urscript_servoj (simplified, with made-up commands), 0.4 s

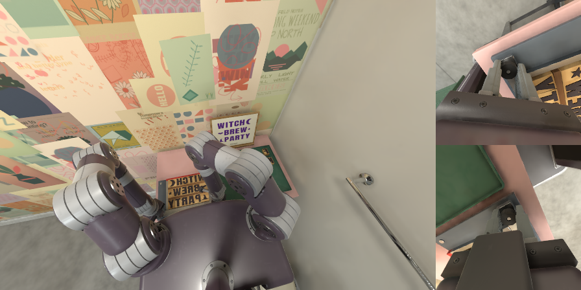R joints -39 45 48 106 -1 -19 149, 226 -54 38, 0 0 -100, -94 33 0, 28. L joints 24 39 60 104 0 -22 -149, 225 262 39, 0 0 -100, 82 -58 0, 27. Torso joints 886. Base. Head -12 54. Camera 12 -13 902, 57 -12 -81, -20 -98 0
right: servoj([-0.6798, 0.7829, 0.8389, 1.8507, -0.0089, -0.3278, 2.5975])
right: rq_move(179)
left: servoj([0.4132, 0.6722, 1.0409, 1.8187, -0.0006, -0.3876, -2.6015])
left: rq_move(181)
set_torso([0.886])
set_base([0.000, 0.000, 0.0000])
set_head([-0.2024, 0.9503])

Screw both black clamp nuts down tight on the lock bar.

right: servoj([-0.6787, 0.7850, 0.8357, 1.8498, -0.0076, -0.3288, 2.5972])
right: rq_move(201)
left: servoj([0.4142, 0.6743, 1.0422, 1.8165, -0.0011, -0.3880, -2.8144])
left: rq_move(203)
